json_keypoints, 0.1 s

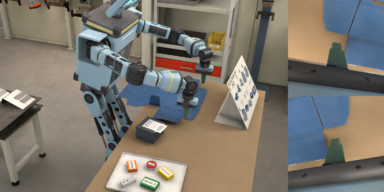R 584 -221 43, -2 -5 -100, 100 0 -2, 0. L 580 226 46, 0 5 -100, -100 -2 0, 0. Base. Camera 961 -1820 1148, -32 80 -51, 93 37 0
{"right": {"points": [586.4, -214.4, 162.8, 574.5, -221.0, 43.1, 594.5, -221.0, 42.8]}, "left": {"points": [579.8, 219.9, 166.0, 570.1, 225.8, 46.1, 590.1, 226.1, 46.2]}, "base": [0.0, 0.0, 0.000]}

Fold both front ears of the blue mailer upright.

{"right": {"points": [589.5, -201.6, 137.3, 577.5, -213.3, 18.0, 597.9, -213.2, 17.7]}, "left": {"points": [584.5, 209.6, 140.8, 574.8, 221.2, 21.3, 594.8, 221.5, 21.4]}, "base": [0.2, -0.1, 0.000]}
